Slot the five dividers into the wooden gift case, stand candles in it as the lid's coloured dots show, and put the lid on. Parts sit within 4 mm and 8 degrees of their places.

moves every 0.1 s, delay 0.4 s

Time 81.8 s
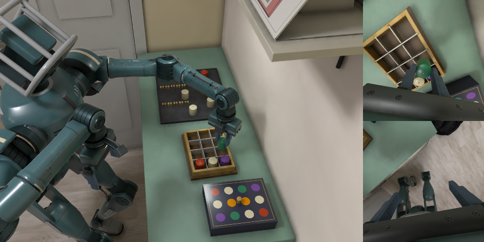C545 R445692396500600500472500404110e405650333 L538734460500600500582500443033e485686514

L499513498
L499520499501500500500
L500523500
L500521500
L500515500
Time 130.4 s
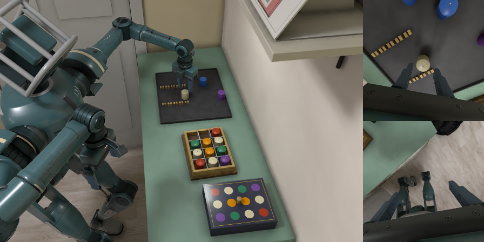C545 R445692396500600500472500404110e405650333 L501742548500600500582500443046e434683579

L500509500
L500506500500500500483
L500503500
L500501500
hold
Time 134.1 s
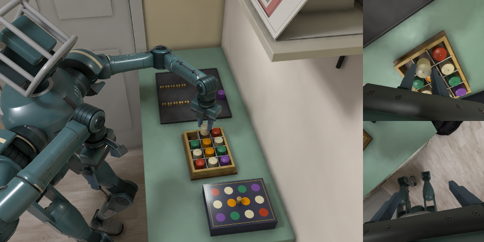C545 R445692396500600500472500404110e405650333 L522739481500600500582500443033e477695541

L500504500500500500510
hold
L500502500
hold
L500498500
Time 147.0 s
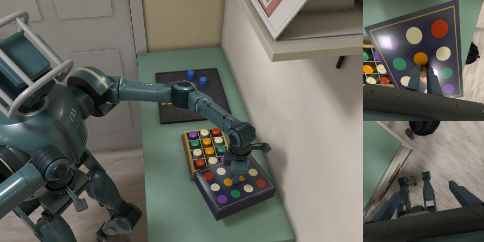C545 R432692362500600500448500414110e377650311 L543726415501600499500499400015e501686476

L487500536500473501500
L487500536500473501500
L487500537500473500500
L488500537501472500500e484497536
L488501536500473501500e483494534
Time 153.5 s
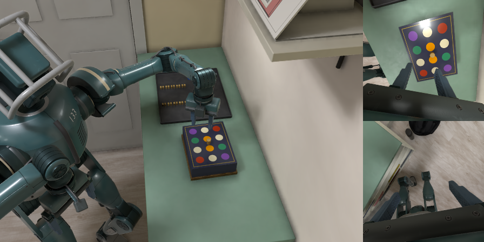C545 R432692362500600500448500414110e377650311 L517714462500600500595500470050e486686525

done
